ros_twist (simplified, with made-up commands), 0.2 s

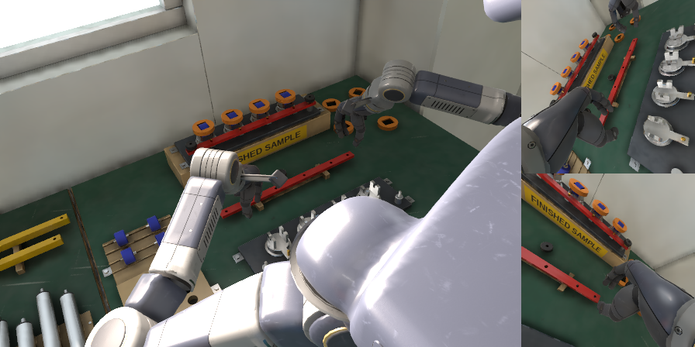R 555 -195 92, -1 0 -100, 100 -1 -1, 33, tips 15 23 124, 23 70 125, 6 71 125, -10 40 66, -22 39 60. L 491 132 95, -1 0 -100, -74 68 1, 32, tips 15 -24 124, 23 -71 125, 6 -71 125, -10 -40 65, -21 -39 59. Base. Camera -83 385 760, 66 -33 -68, -51 -86 -8

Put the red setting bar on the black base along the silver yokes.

right_twist: {linear: {x: 0.028, y: 0.050, z: -0.031}, angular: {x: -0.01, y: 0.01, z: -0.04}}
right_gripper: {position: 0.033}
right_thumb: {thumb_x: 0.000, thumb_y: 0.000, thumb_z: 0.000}
right_index: {index_x: 0.000, index_y: 0.000, index_z: 0.000}
right_middle: {middle_x: 0.000, middle_y: 0.000, middle_z: 0.000}
right_ring: {ring_x: 0.000, ring_y: 0.000, ring_z: 0.000}
right_little: {little_x: 0.000, little_y: 0.000, little_z: 0.000}
left_twist: {linear: {x: 0.182, y: 0.043, z: -0.016}, angular: {x: -0.01, y: 0.00, z: 1.70}}
left_gripper: {position: 0.025}
left_thumb: {thumb_x: -0.003, thumb_y: 0.032, thumb_z: 0.004}
left_index: {index_x: 0.005, index_y: -0.014, index_z: 0.004}
left_middle: {middle_x: 0.000, middle_y: -0.009, middle_z: 0.004}
left_ring: {ring_x: 0.000, ring_y: 0.002, ring_z: 0.008}
left_little: {little_x: -0.001, little_y: 0.000, little_z: 0.005}
cmd_vel: {linear: {x: 0.000, y: 0.000}, angular: {z: 0.00}}
